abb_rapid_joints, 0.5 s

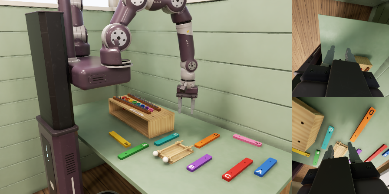R joints 23 28 51 90 4 12 -65, 360 -312 920, 0 1 -100, 62 -79 -1, 47. L joints 72 16 31 122 0 10 14, 141 445 1016, 0 0 -100, 100 -6 0, 37. Torso joints 841. Base. Camera -427 -946 1298, 62 73 -30, 76 -65 0
T_ROB_R: MoveAbsJ [22.9,27.6,51.3,89.6,3.9,11.6,-64.8], vmax, fine, tool0;
T_ROB_R: g_MoveTo 47.0;
T_ROB_L: MoveAbsJ [72.5,16.3,31.0,122.3,-0.3,10.4,14.1], vmax, fine, tool0;
T_ROB_L: g_MoveTo 37.4;
Set_torso [841.4];
Set_base [0.0,0.0,0.0];

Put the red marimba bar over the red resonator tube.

T_ROB_R: MoveAbsJ [41.0,37.2,44.3,78.1,0.3,20.0,-63.1], vmax, fine, tool0;
T_ROB_L: MoveAbsJ [72.5,16.2,31.0,122.3,-0.6,10.3,14.4], vmax, fine, tool0;
